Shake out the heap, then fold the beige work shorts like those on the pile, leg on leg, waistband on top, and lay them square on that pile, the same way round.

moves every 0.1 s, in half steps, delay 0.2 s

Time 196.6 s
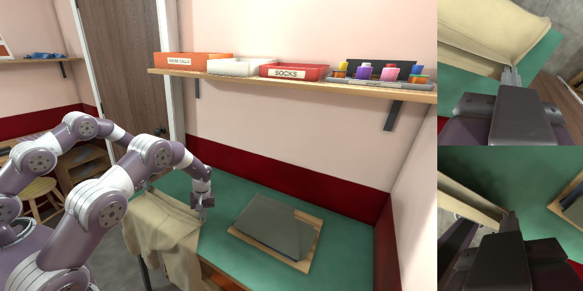C525 R483664414500600500599500514002e455560369 L410664464500600499409500542002e379561421

hold
hold
hold
hold
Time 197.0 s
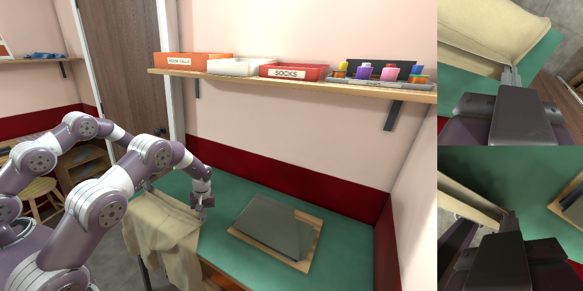C525 R483664414500600500599500514002e455560369 L410664464500600499409500542002e379561421

hold
hold
hold
hold
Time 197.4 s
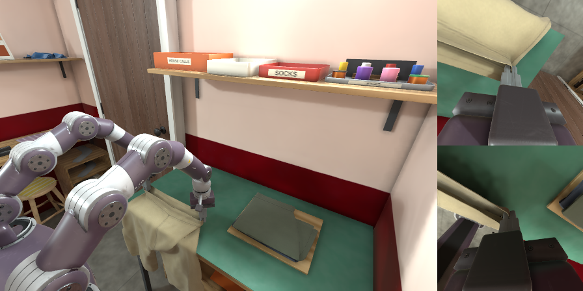C525 R483664414500600500599500514002e455560369 L410664464500600499409500542002e379561421

hold
hold
hold
hold
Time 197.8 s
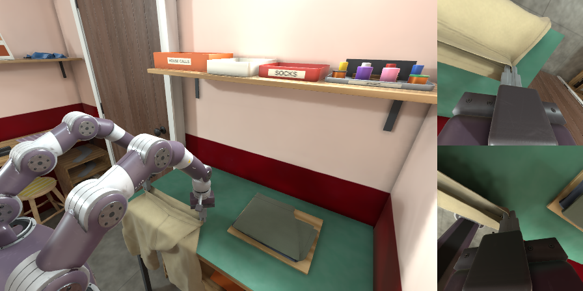C525 R483664414500600500599500514002e455560369 L410664464500600499409500542002e379561421

hold
hold
hold
hold
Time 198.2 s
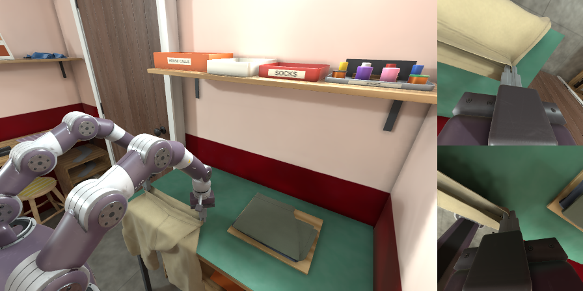C525 R483664414500600500599500514002e455560369 L410664464500600499409500542002e379561421

hold
hold
hold
hold
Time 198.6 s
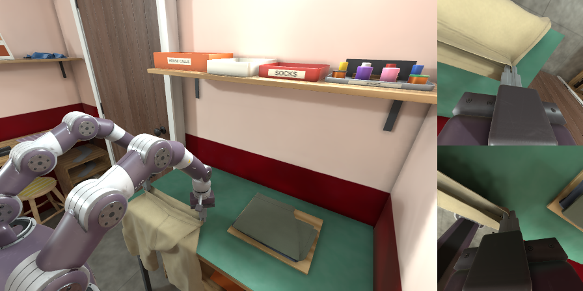C525 R483664414500600500599500514002e455560369 L410664464500600499409500542002e379561421

hold
hold
hold
hold
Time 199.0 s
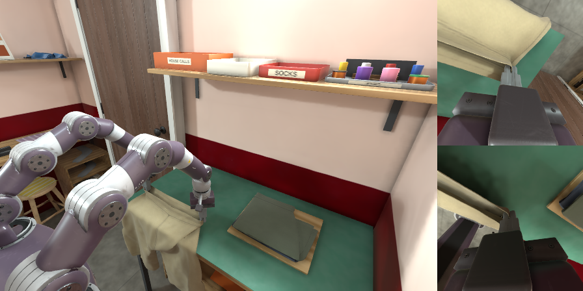C525 R483664414500600500599500514002e455560369 L410664464500600499409500542002e379561421

hold
hold
B504500500
B513500500
B526500500
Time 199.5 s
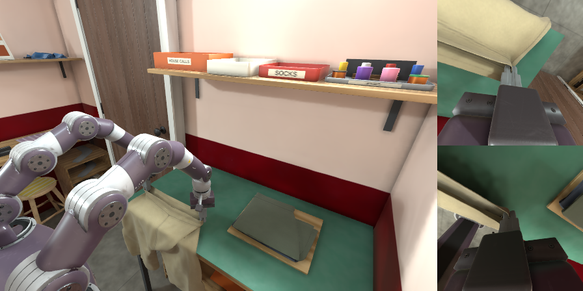C525 R483664414500600500599500514002e455560369 L410664464500600499409500542002e379561421

L502502504 B538500500
B547500499
B553500499
B555500500
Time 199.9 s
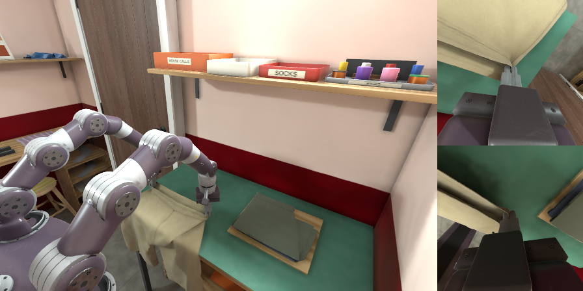C525 R490664424500600500599500514002e461560377 L417664474500600500409500542002e385561429

B555499500
B549499499
B541500499
B530500500
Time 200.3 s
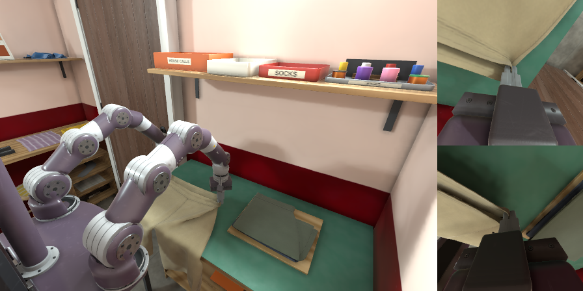C525 R504664443500600500599500513002e474560396 L431664493500600499409500542002e398561448

B517500500
hold
hold
hold
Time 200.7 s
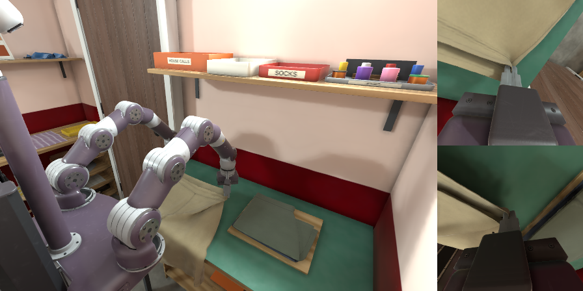C525 R510664452500600500599501513002e481559407 L437664502500600499409500542002e406560459

hold
hold
hold
hold
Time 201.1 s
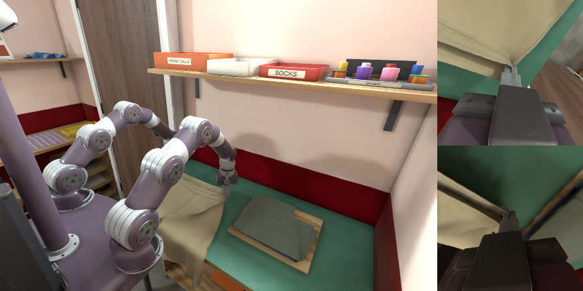C525 R510664452500600500599500513002e481560407 L437664502500600500409500542002e406561459

hold
hold
hold
hold
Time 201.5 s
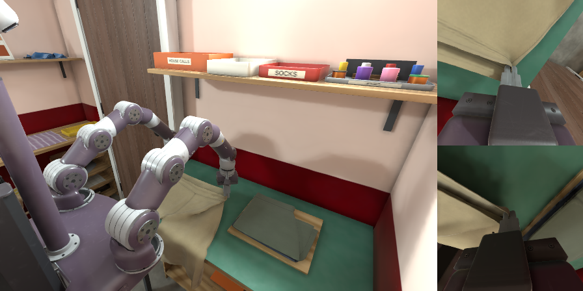C525 R510664452500600500599500513002e481560407 L437664502500600500409500542002e406561459

hold
hold
hold
hold
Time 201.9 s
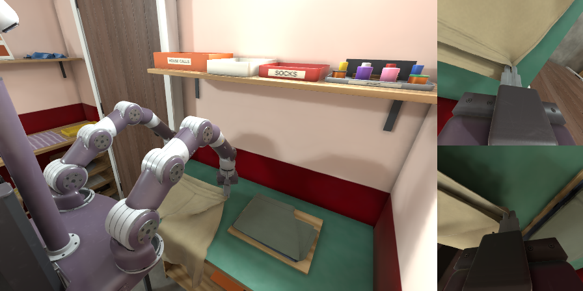C525 R510664452500600500599500513002e481560407 L437664502500600500409500542002e406561459

hold
hold
hold
hold
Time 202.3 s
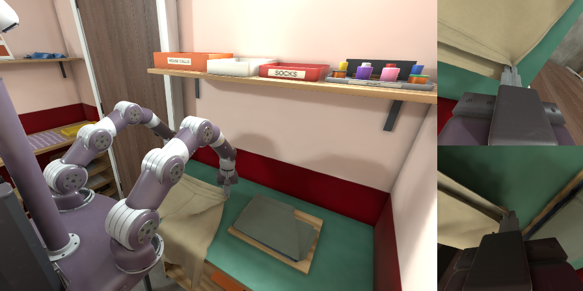C525 R510664452500600500599500513002e481560407 L437664502500600500409500542002e406561459

hold
hold
hold
hold
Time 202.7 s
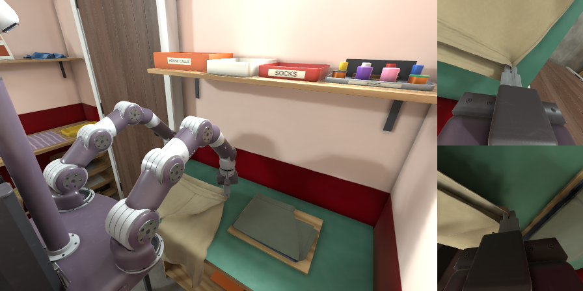C525 R510664452500600500599500513002e481560407 L437664502500600500409500542002e406561459

hold
hold
hold
hold
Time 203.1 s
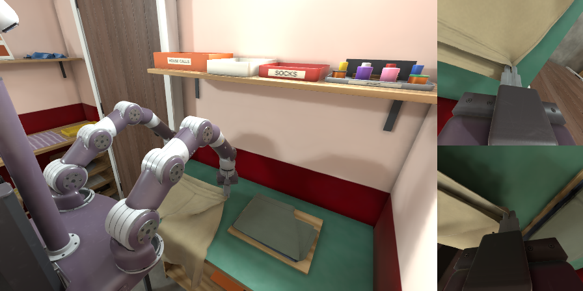C525 R510664452500600500599500513002e481560407 L437664502500600500409500542002e406561459

hold
R505498506502500498500 L503498506502500500500
R509498513 L509498513504498500500
R512500517504500498500 L512498517506498497500
R514500519506500495500 L512496521508500495500
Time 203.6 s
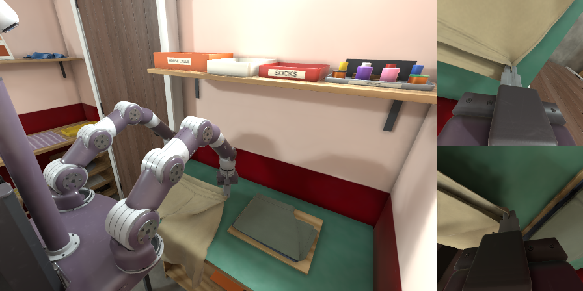C525 R510664452500600500599500513002e481560407 L437664502500600500409500542002e406561459

R517498524508500495500 L515498525508500495500
R519498528509500493500 L517500528508498495500
R523502532509500493500 L521500532509498493500
R526502536511500493500 L524500536513498491500
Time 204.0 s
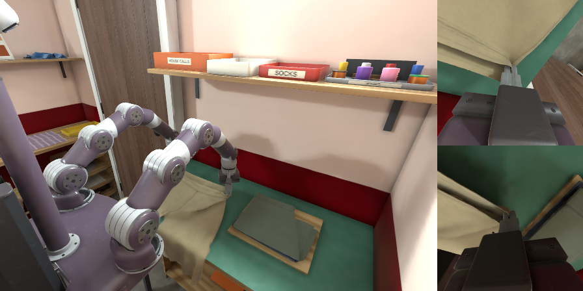C525 R513664457502600503599497513002e482562408 L440664507503600503409501541002e407563460

R526504538513500491500 L526502540515498490500
R528502541515500488500 L526504542515498490500
R531504543517500488500 L529504543517500488500
R533506545519498488500 L529504545517500488500
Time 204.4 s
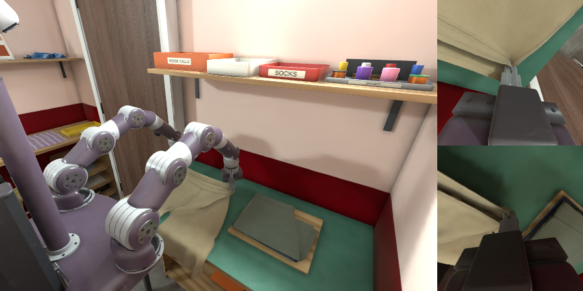C525 R518665464507599511599492513002e483566410 L445665514508599511408503540002e408567462

R531508543519500488500 L529506543519500488500
R528508541519500488500 L528508541519500488500
R526510538519500488500 L526510538519500488500
R526514534517500488500 L524512536517500488500
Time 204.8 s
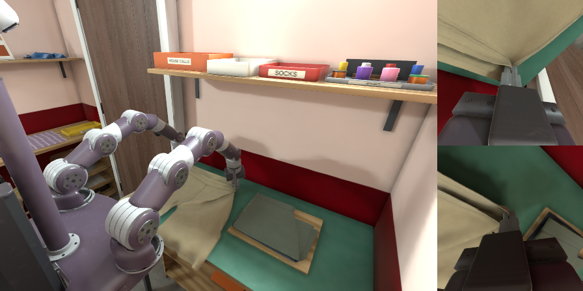C525 R525667474514596522598483511002e485572412 L452667524515596522409505540002e409572464

R523514530515500488500 L519512530517500488500
R519512526515500488500 L517512526515500488500
R514510523513500491500 L514512523513500491500
R514510519511500493500 L512510519511500493500
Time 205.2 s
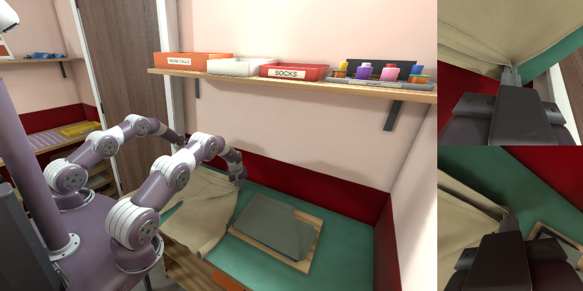C525 R530670482522592533596474509002e486577413 L457670532523591533409508541002e410577465

R512508515511500493500 L510508515509500493500
R509508511509500493500 L507506513507500493500
R505502508506500495500 L505504508506500495500
hold
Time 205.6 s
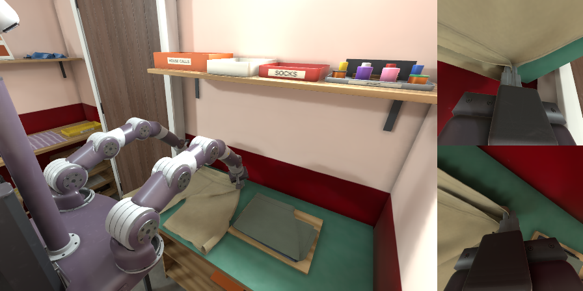C525 R533672486527587541595468506002e486581414 L460672536528587540410510542002e411581466

L498498500
hold
R502498498500500500520 L498500500500500500520
hold
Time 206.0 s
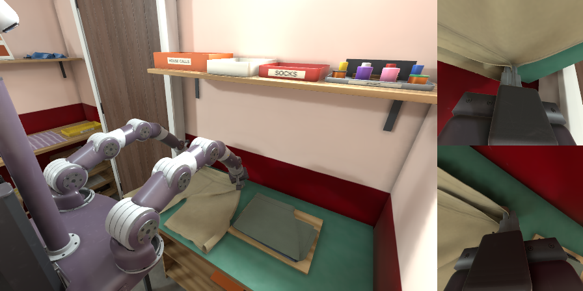C525 R534673487528586543594466506002e486582414 L461673537530586542410511542002e411582467

R500500498
hold
hold
hold
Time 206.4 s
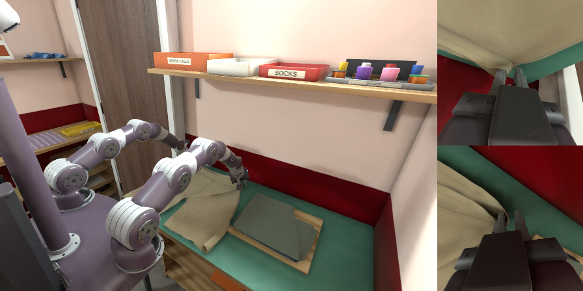C525 R534673488528586543594467506022e487582414 L461673538530586542410511542022e411583467

R498496498 L500494498
R500488500 L502482502
R502480502 L505466506502498500500
R502474502 L505458508
R502474502 L503456506
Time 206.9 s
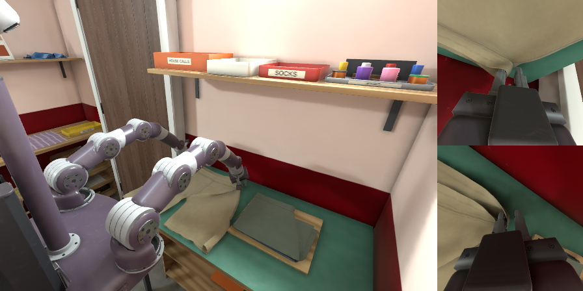C525 R534672488528586543594467506022e487582414 L461672538530586542410511542022e410582467

R502472502 L502456504
R502470502 L500456502
R502468502 L500458498
R502468502 L497460492498502502500
